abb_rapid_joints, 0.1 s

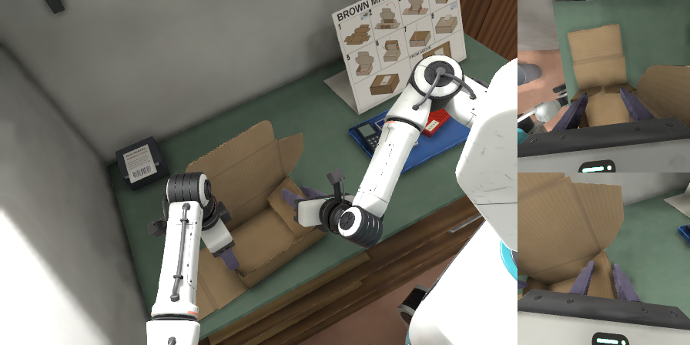R joints 104 -2 -108 108 -129 96 -31, 498 29 78, 80 -13 -59, -41 -84 -37, 45. L joints 103 44 -95 88 99 -94 123, 512 251 88, 1 0 -100, 98 -19 1, 79. Torso joints 296. Base. Camera 146 326 833, 50 -30 -81, -67 -72 -15
T_ROB_R: MoveAbsJ [103.8,-2.3,-108.3,107.8,-129.2,96.2,-30.5], vmax, fine, tool0;
T_ROB_R: g_MoveTo 45.0;
T_ROB_L: MoveAbsJ [102.9,44.4,-95.3,87.9,98.9,-93.7,122.7], vmax, fine, tool0;
T_ROB_L: g_MoveTo 78.8;
Set_torso [295.6];
Set_base [0.0,0.0,0.0];

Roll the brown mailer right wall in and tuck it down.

T_ROB_R: MoveAbsJ [104.0,-2.5,-110.3,106.7,-129.3,94.1,-35.4], vmax, fine, tool0;
T_ROB_R: g_MoveTo 43.5;
T_ROB_L: MoveAbsJ [102.1,44.6,-95.7,88.2,98.6,-93.0,122.6], vmax, fine, tool0;
T_ROB_L: g_MoveTo 79.6;
